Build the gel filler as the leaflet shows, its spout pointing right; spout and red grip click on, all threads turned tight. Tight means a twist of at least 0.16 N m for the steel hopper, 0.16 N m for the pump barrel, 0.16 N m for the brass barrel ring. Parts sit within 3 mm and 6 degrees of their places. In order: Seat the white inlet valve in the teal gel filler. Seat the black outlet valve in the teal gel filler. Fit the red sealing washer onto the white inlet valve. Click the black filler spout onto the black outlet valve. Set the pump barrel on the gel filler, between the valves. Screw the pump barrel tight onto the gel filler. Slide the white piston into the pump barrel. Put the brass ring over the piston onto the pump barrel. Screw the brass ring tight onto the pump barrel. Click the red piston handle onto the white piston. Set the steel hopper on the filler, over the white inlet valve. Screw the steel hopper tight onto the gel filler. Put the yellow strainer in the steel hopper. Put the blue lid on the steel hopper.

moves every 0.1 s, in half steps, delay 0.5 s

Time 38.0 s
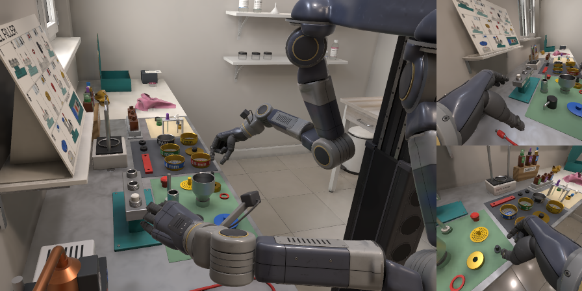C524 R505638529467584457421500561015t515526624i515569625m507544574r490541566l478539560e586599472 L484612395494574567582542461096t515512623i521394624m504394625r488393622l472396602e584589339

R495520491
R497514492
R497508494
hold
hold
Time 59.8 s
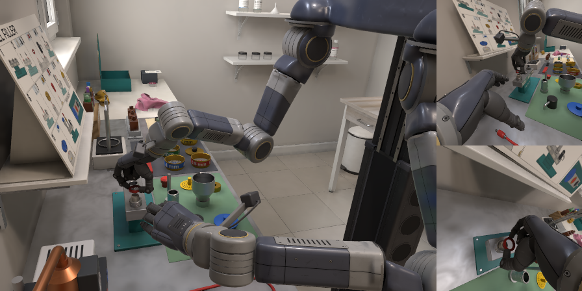C524 R451619438500600501408500539018t517522606i518564608m506545564r490542557l479541552e529598477 L484612395494574567582542461096t515512623i521394624m504394625r487393622l472396602e584589339

R504514500
R504516502
R502516502
R502516502
R502516502
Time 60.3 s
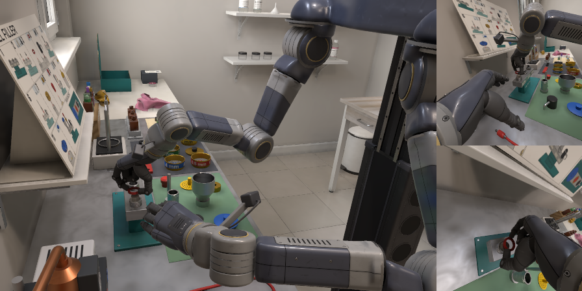C524 R450620438500600500408500539018t517522606i518564608m506545564r490542557l479541552e529598477 L484612395494574567582543461096t515512623i521394624m504394625r487393622l472396602e584589339

R502510502
hold
hold
Rt500501500i501497499
Rt500500499i500499500
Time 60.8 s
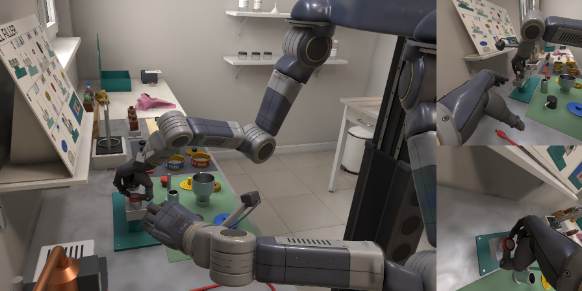C524 R451625438500600500408500539018t517522606i518564608m506545564r490542557l479541552e531599477 L484612395494574567582542461096t515512623i521394624m504394625r487393622l472396602e584589339

Rt500498500i500502500
Rt499497500i499503500
Rt498496501i499505500
Rt499494503i499510500m500499502r500500502l500499502
Rt500497501m500499505l500498503
Rt501500499m500500506r500499506l501498503
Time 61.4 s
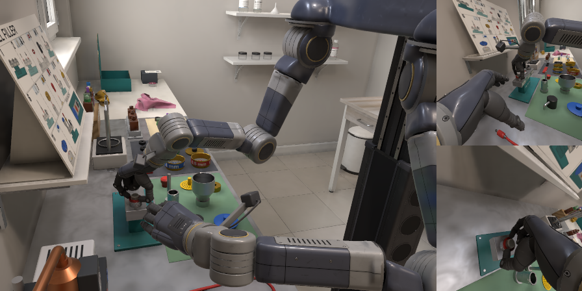C524 R451625438500600500408500539018t517522606i518564608m506545564r490542557l479541552e532599478 L484612395494574567582543461096t515512623i521394624m504394625r487393622l472396602e584589339

Rm500500506r500500504l501498503
Rm500500505r500500504l501499503
R502492502r500500502l500500502
R502478502m500500502r500500502l500500502
R504470502500496500500r500500502
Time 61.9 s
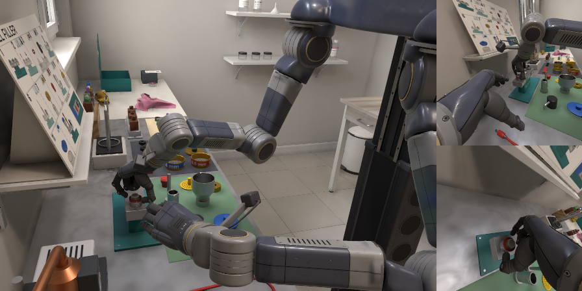C524 R451625438500600500408500539028t516516608i517575608m506544568r490542559l478540554e532599478 L484612395494574567582542461096t515512623i521394624m504394625r487393622l472396602e584589339

R512470503500490500500l500500502
R519478506500482500500r500499501
R523486507500474500500r500499501
R523492507500468500500
R523496507500464500500
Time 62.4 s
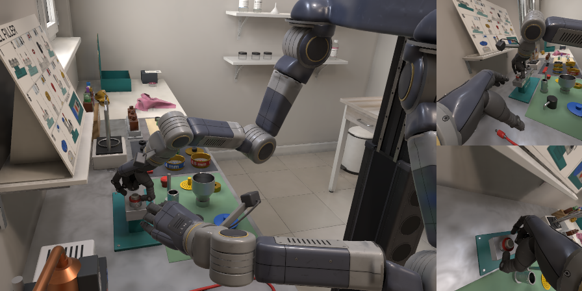C524 R451623438500600500408500539027t516517606i517576608m506544574r490541564l479539558e531598477 L484612395494574567582542461096t515512623i521394624m504394625r488393622l472396602e584589339

R523496505500462500500
R521496506500462500500
R521498508500464500500
R523500507500464500500
R523500505500462500500
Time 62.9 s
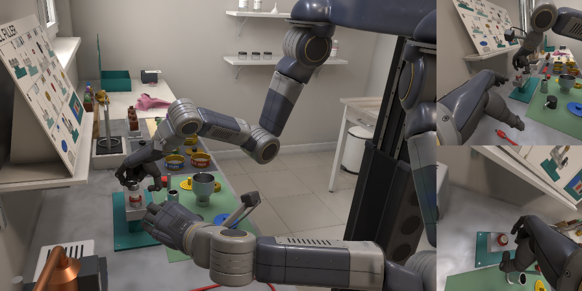C524 R455618439500600500402500520027t516517606i517576608m506544574r490540566l478539560e535600480 L484612395494574567582543461096t515512623i521394624m504394625r487393622l472396602e584589339

R523500505500462500500
R521500508500464500500
R521500508500464500500
R523500505500462500500
R523502505498462500500
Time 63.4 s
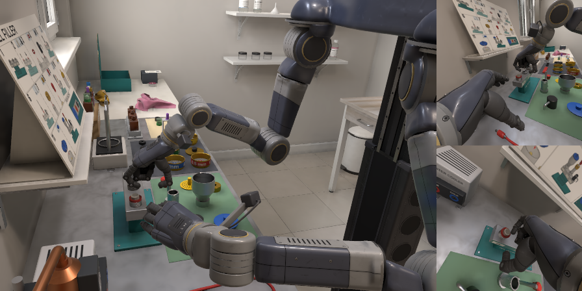C524 R461618440500600500401500485027t516517606i517576608m506544574r490540566l478539560e544603484 L484612395494574567582542461096t515512623i521394624m504394625r488393622l472396602e584589339

R521502508500464500500
R521502508500464500500
R523504505500462500500
R523504505500462500500
R521504508500462498500
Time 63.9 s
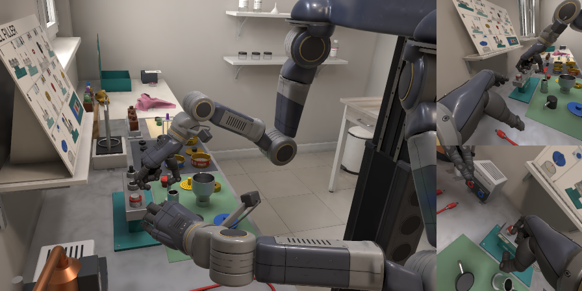C524 R467618442500600501413500451027t516517606i517576608m506544574r490540566l478539560e549604486 L484612395494574567582542461096t515512623i521394624m504394625r487393622l472396602e584589339

R521504506500462498500
R521504506500464500500
R521504506500464500500
R521506506500462500500
R521506508500462500500
